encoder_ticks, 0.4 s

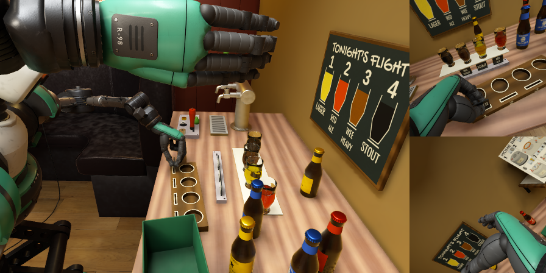R joints 50 98 24 129 72 -62 140, 497 -276 488, 79 61 -4, 61 -79 -6, 96, tips 15 -12 123, 21 106 124, 4 106 125, -13 107 122, -28 104 102. L joints 72 66 -51 130 63 -62 54, 519 123 46, -3 -32 -95, -98 21 -5, 0, tips 15 -38 125, 24 -53 126, 7 -52 126, -10 -41 60, -21 -41 54. Torso joints 97. Base. Camera 375 -580 509, 29 84 -46, 95 -32 3
2615,3167,2316,3515,2872,1347,3643,96,15,-12,123,21,106,124,4,106,125,-13,107,122,-28,104,102,2866,2798,1463,3522,2761,1343,2665,0,15,-38,125,24,-53,126,7,-52,126,-10,-41,60,-21,-41,54,97,0,0,2048

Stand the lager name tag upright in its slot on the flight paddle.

2615,3168,2316,3515,2872,1347,3644,96,15,-12,123,21,106,124,4,106,125,-13,107,122,-28,104,102,2817,2847,1474,3538,2754,1443,2671,0,16,-45,123,23,-51,125,6,-48,124,-10,-41,59,-21,-41,54,97,0,0,2048
